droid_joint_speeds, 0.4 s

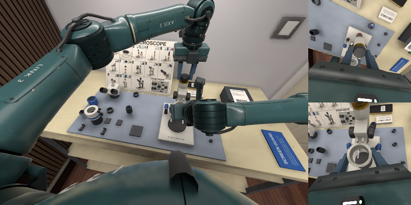R joints 85 31 -96 132 -144 85 -89, 425 -37 995, 69 18 -71, 25 -97 0, 66. L joints 100 -1 -87 56 -84 97 -114, 531 -39 1076, 0 0 -100, 14 -99 0, 36. Torso joints 415. Base. Head 10 46. Camera 109 14 1344, 68 12 -72, 17 -99 0

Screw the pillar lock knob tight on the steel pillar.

[0.00, 0.00, 0.00, 0.00, 0.00, 0.00, 0.00, 0.40, -0.02, -0.01, 0.04, -0.02, -0.03, 0.02, -1.33, 0.73, 0.000, 0.000, 0.000, 0.000, 0.00, 0.00]
